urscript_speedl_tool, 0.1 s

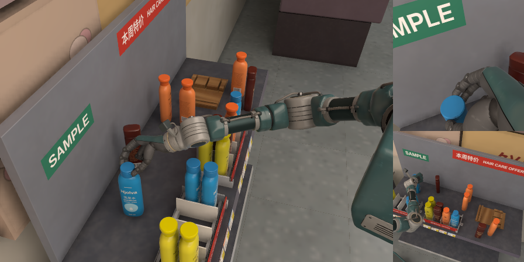R -185 768 723, -57 65 -50, -66 -1 75, 35, tips 15 23 124, 24 73 125, 6 73 125, -10 40 61, -21 40 56. Base. Camera 975, 1 65 76, 100 -1 0

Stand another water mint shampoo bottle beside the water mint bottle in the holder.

speedl(in_tool([0.058, -0.061, -0.075, 0.00, 0.00, 0.00]), a=5)
rq_move(202)
set_thumb([0.000, 0.000, 0.000])
set_index([0.000, 0.000, 0.000])
set_middle([0.000, 0.000, 0.000])
set_ring([0.001, 0.000, -0.012])
set_little([0.002, 0.002, -0.011])
set_base([0.000, 0.000, 0.00])
